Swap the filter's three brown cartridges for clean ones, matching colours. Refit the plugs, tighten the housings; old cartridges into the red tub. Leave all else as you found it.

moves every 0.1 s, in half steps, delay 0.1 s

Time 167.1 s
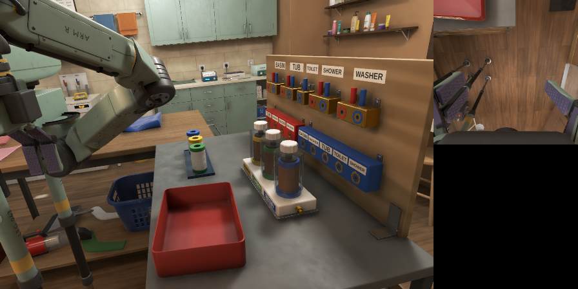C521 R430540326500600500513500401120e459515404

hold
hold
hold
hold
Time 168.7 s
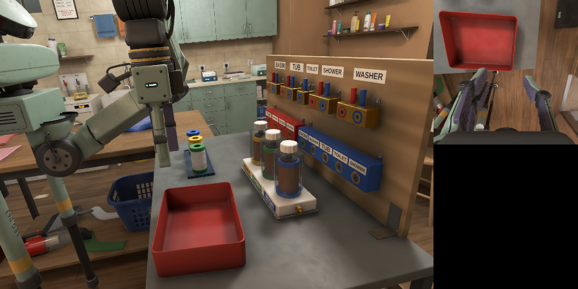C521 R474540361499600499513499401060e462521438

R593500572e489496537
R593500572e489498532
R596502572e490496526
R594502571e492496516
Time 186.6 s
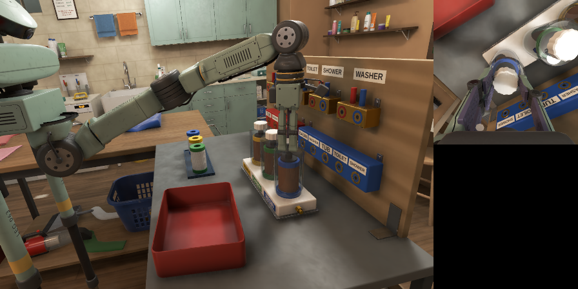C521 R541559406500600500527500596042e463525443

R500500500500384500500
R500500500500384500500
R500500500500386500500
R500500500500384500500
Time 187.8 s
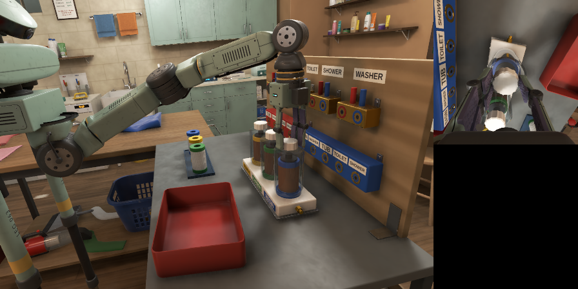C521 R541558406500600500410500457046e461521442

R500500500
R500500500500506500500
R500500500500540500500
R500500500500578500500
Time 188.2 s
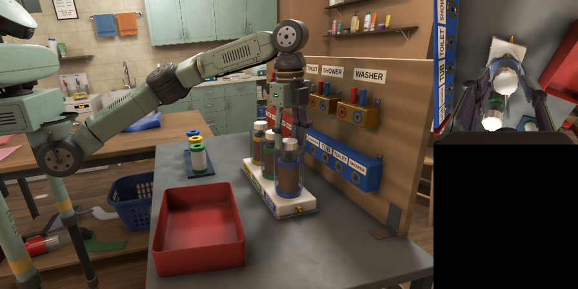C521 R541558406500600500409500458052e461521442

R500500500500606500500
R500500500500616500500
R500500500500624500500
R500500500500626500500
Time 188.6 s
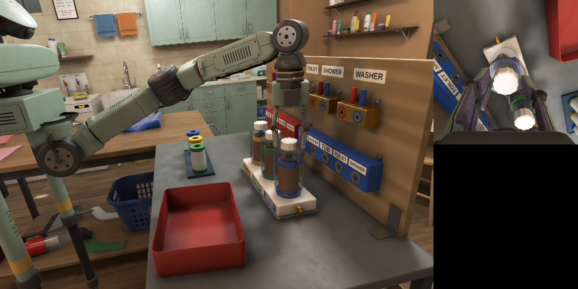C521 R541558406499600500405500532052e462522443

R500500500500624500500
R500500500500622500500
R500500500499626498500
R500500500499624498500
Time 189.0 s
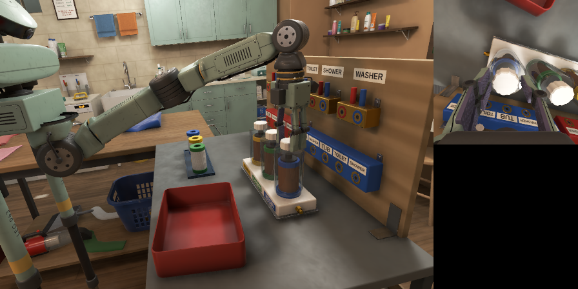C521 R541558406500600500465500594052e463524443

R500500500500624500500
R500502500500624500500
R502502499500628500500
R501500502500624500500
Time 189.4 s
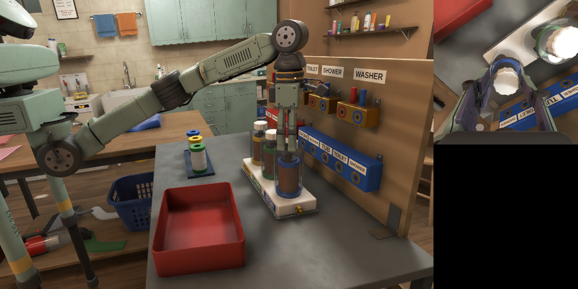C521 R541558406500600500551500586052e463526443

R499498498500624500500
R500500500500626500500
R500500500500624500500
R500500500500624500500
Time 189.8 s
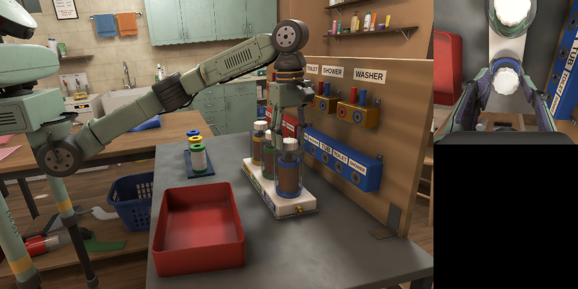C521 R541558406500600500599500515052e464527443

R500500500500626500500
R500502500500626500500
R500500500500616500500
R500500500500598500481
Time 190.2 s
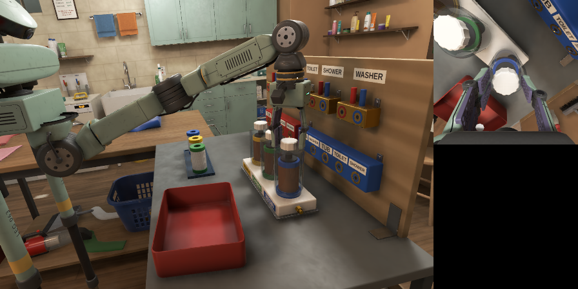C521 R541558406500600500575500433052e464528443

R500500500500562500500
R500500500500526500500
hold
hold
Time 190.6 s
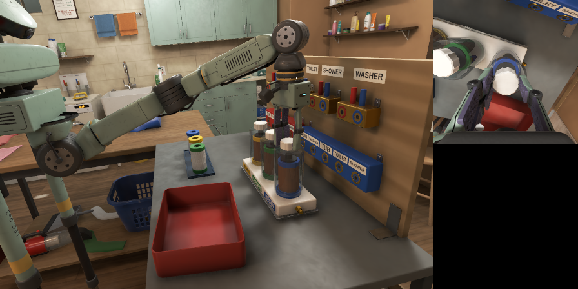C521 R541558406500600500545500411042e465529443

hold
hold
hold
R500500500500494500500
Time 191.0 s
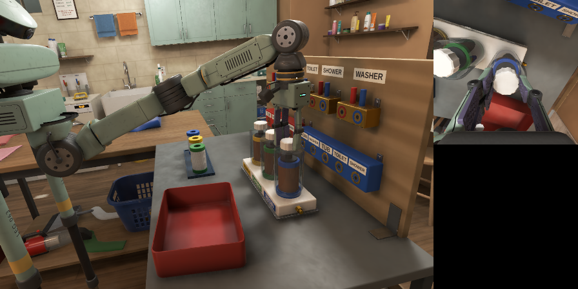C521 R541558406500600500546500411042e465529443

R500500500500462500500
R500500500500426500500
R500500500500398500500
R500500500500384500500
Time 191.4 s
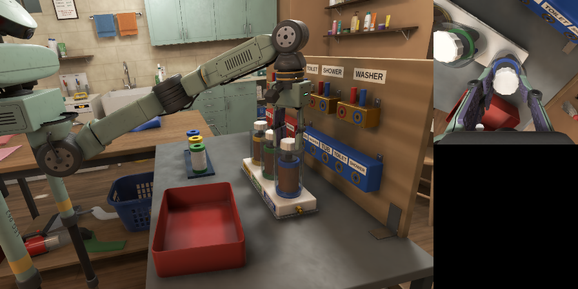C521 R541558406500600500573500432042e464528443

R500498500500380500500
R500498500500378500500
R500500500500378500500
R500500500500378500500
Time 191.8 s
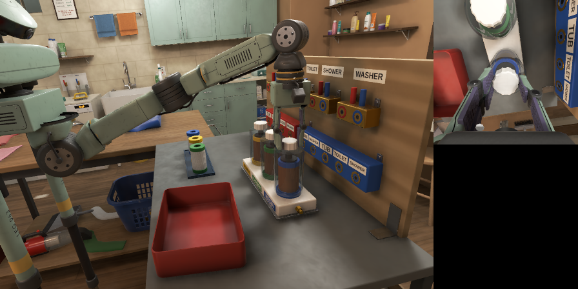C521 R541558406500600500600500509042e464527443

R500500500500378500500
R500500500500378500500
R500500500500380500500
R500500500500382500500
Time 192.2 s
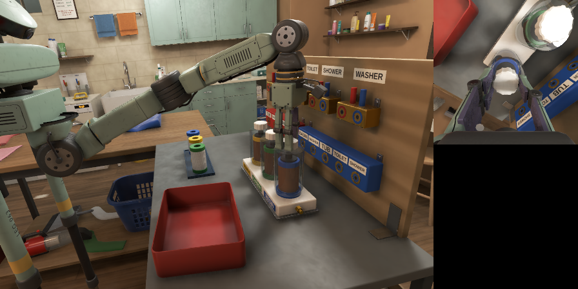C521 R541558406500600500557500582042e464526443

R500500500500380500500
R500500500500380500500
R500500500500380500500
R500498500500378500500
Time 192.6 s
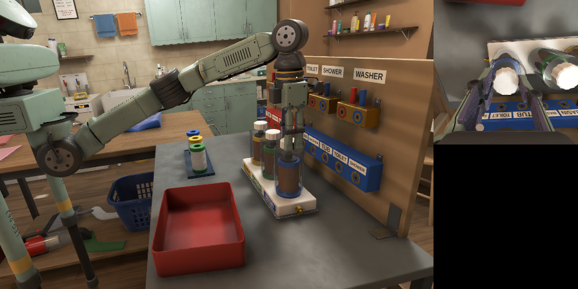C521 R541558406500600500476500597042e463525443

R500498500500382500500
R500496500500378500500
R500496500500378500500
R500494500500382500500
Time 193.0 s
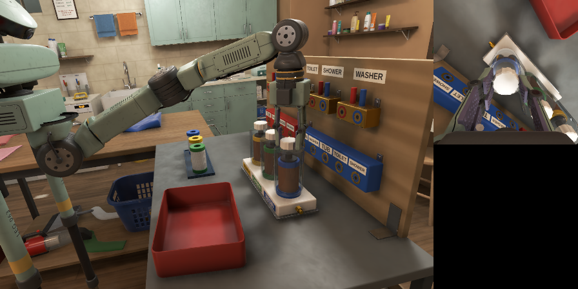C521 R541558406500600500411500545042e462523443

R500494500500398500500
R500492500500420500500
R500494500500454500500
R500498500500482500500
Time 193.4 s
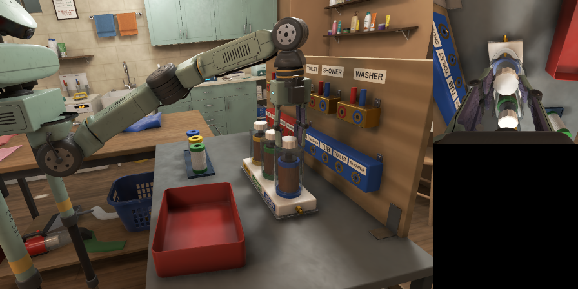C521 R541557406500600500402500482042e462521442

hold
hold
R497480500
R497456500
R493424501499500496500
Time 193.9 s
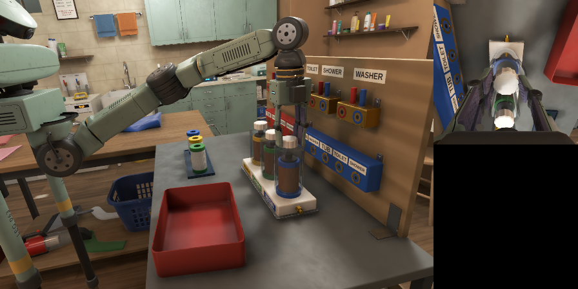C521 R541556406500600500402500478042e461521441

R487406500500500490500
R483396501499500486500
R482404499500500487500
R486428486499500493500e490482477
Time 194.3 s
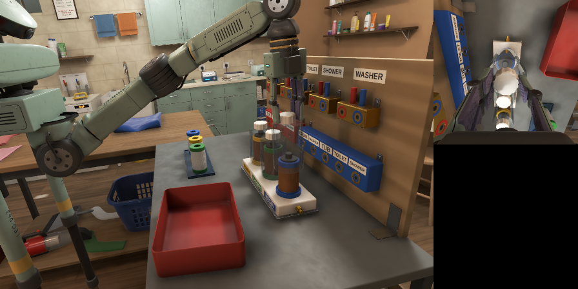C521 R538538406506600499403506478042e458513438

R488454466e501496466
R485480436e504504463
R480496417500500500500
R476508409497500500500
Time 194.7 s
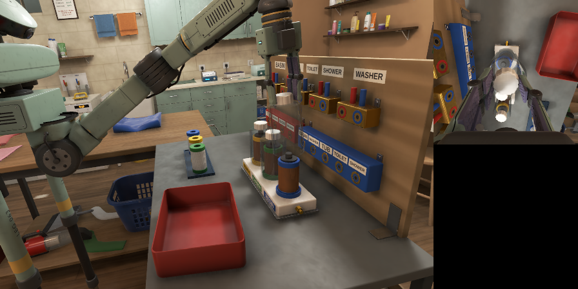C521 R535527400509600499403509478042e457511432

R480522417
R490548429499500506500
R497574438500502510500
R506594449503500513500
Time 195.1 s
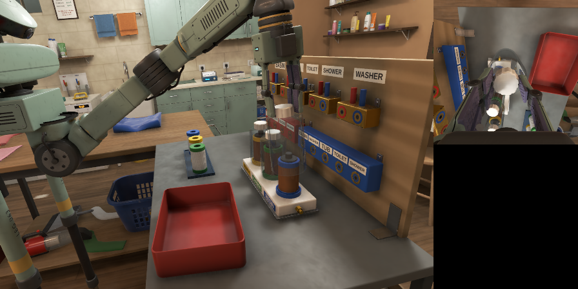C521 R531532383508600498403508478042e459512428

R508598458503500513500
R504598466
R497598474500500503500
R495592484
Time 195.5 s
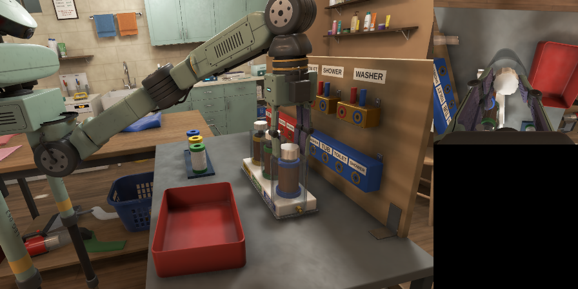C521 R532552373500600500402500478042e464521424

R495582491
R498560497
R500534500
R500512500
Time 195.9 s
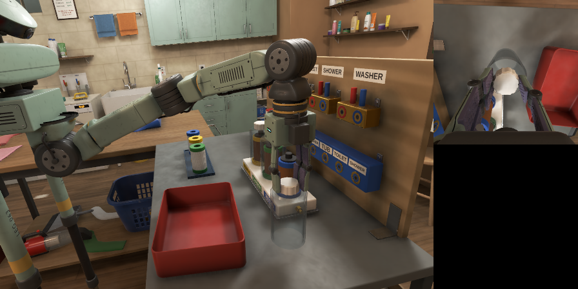C521 R531569371500600500402500479042e466528431

hold
hold
hold
R500502500500500500516
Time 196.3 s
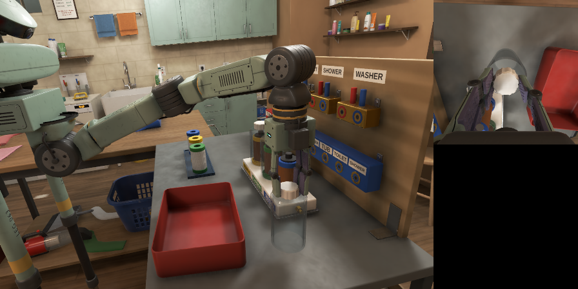C521 R531571371500600500402500478042e467529431

hold
hold
hold
hold
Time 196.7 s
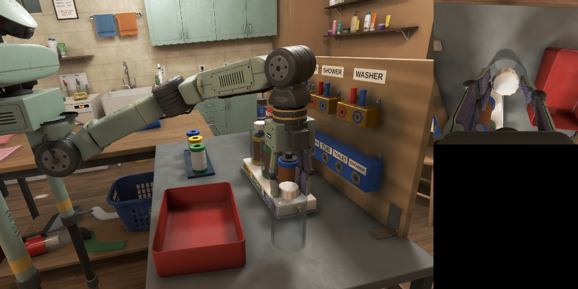C521 R531571371500600500402500478054e467529432

hold
R501486502500500500510
R501462502
R504444518
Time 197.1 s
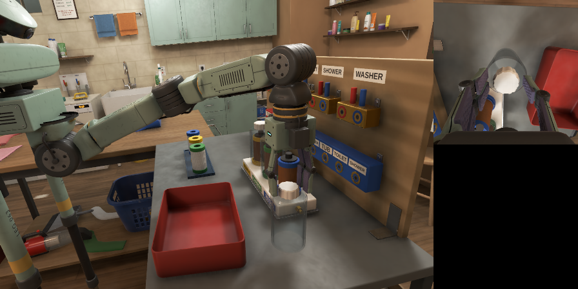C521 R531569371500600500402500478061e467528431

R509444544
R518456578
R524474598
R527486608
